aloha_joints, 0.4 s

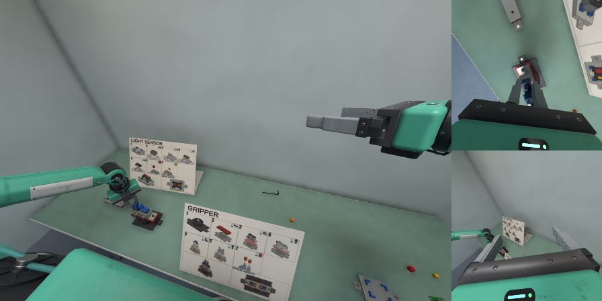R joints 69 38 -21 142 -108 86 45, 436 -102 1507, 64 70 -32, 71 -69 -11, 110. L joints 38 90 -69 109 -101 61 78, 396 549 991, -1 0 -100, 83 -56 -1, 23. Torso joints 836. Base. Head 15 40. Camera 136 24 1637, 74 20 -64, 26 -96 0
[0.658, 1.565, -1.196, 1.900, -1.767, 1.072, 1.365, 0.21, 1.211, 0.655, -0.359, 2.476, -1.879, 1.501, 0.792, 1.00, 0.836, 0.000, 0.000, 0.000, 0.267, 0.690]

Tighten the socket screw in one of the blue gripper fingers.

[0.627, 1.582, -1.183, 1.911, -1.764, 1.049, 2.237, 0.22, 1.212, 0.654, -0.359, 2.476, -1.879, 1.501, 0.792, 1.00, 0.836, 0.000, 0.000, 0.000, 0.267, 0.690]
